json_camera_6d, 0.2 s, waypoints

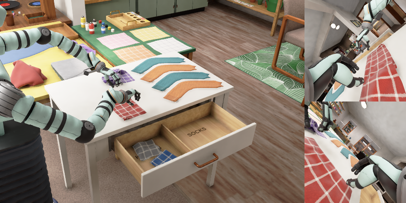R -93 -1 1709, 27 55 79, 59 -74 31, 23, tips 13 21 105, 18 57 105, 4 57 105. L -207 -90 1826, 40 87 29, -76 14 63, 23, tips 13 -21 105, 18 -57 105, 3 -57 105. Base. Camera 1853, 2 -84 -55
{"right": {"position": [-0.093, -0.001, 1.709], "rotation": [-0.756, -0.383, 0.532, 0.595, -0.741, 0.312], "gripper": 0.023, "thumb": [0.013, 0.021, 0.105], "index": [0.018, 0.057, 0.105], "middle": [0.004, 0.057, 0.105]}, "left": {"position": [-0.207, -0.090, 1.826], "rotation": [-0.510, 0.473, -0.718, -0.762, 0.139, 0.633], "gripper": 0.023, "thumb": [0.013, -0.021, 0.105], "index": [0.018, -0.057, 0.105], "middle": [0.003, -0.057, 0.105]}, "base": [0.000, 0.000, 0.000]}

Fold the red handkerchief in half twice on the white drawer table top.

{"right": {"position": [-0.104, -0.003, 1.709], "rotation": [-0.702, -0.403, 0.588, 0.646, -0.708, 0.286], "gripper": 0.023, "thumb": [0.013, 0.021, 0.105], "index": [0.018, 0.058, 0.105], "middle": [0.004, 0.057, 0.105]}, "left": {"position": [-0.214, -0.088, 1.815], "rotation": [-0.625, 0.422, -0.657, -0.705, 0.055, 0.707], "gripper": 0.023, "thumb": [0.013, -0.022, 0.105], "index": [0.018, -0.057, 0.105], "middle": [0.003, -0.058, 0.105]}, "base": [0.000, 0.000, 0.000]}
